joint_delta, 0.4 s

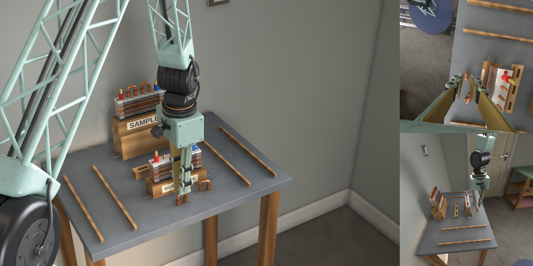R joints 50 50 116 1 14 39, 470 -519 872, 0 0 -100, 100 1 0, 21. Torso joints 245. Base. Camera -597 18 1795, 74 -41 -53, -49 -87 -1

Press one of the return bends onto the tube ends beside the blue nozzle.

R499522498501479510500 B500500500
